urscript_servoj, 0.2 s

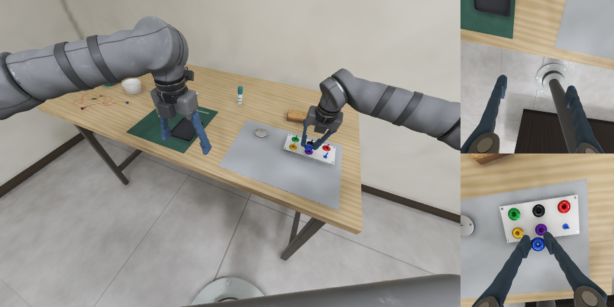R joints 83 60 -87 103 -136 102 -139, 552 -360 71, 16 -9 -98, -48 -88 0, 27. L joints 98 30 -87 104 138 -117 86, 484 84 190, 0 0 -100, -48 -88 0, 124. Camera 98 -8 562, 66 -7 -75, -10 -100 0
servoj([1.4550, 1.0479, -1.5222, 1.8017, -2.3656, 1.7814, -2.4283]) # right
rq_move(199) # right
servoj([1.7135, 0.5200, -1.5123, 1.8214, 2.4087, -2.0442, 1.4933]) # left
rq_move(0) # left

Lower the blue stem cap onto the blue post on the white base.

servoj([1.4528, 1.1599, -1.5235, 1.7946, -2.3344, 1.7439, -2.5255]) # right
rq_move(205) # right
servoj([1.7142, 0.5193, -1.5133, 1.8203, 2.4098, -2.0452, 1.4936]) # left
